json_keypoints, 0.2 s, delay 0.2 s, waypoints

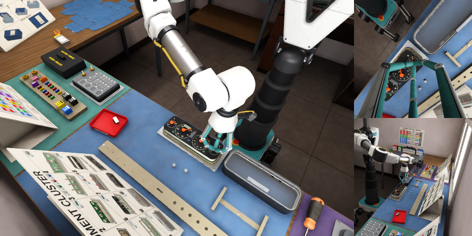R 451 -52 68, 0 0 -100, 98 20 0, 0, tips 0 -4 200, 5 3 200, -4 3 200. Base. Camera 811 62 684, -49 -38 -79, -62 78 0
{"arm": {"points": [450.6, -52.0, 187.6, 440.9, -53.8, 67.5, 460.5, -49.8, 67.6], "thumb": [0.0, -4.5, 199.6], "index": [5.2, 3.0, 199.8], "middle": [-4.0, 3.4, 199.8]}, "base": [0.0, 0.0, 0.000]}

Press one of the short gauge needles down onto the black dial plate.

{"arm": {"points": [450.6, -52.7, 224.3, 438.1, -55.2, 104.3, 463.2, -49.8, 104.3], "thumb": [0.0, 7.5, 195.8], "index": [-8.8, -5.0, 193.8], "middle": [10.1, -5.7, 193.4]}, "base": [0.1, -0.4, 0.000]}
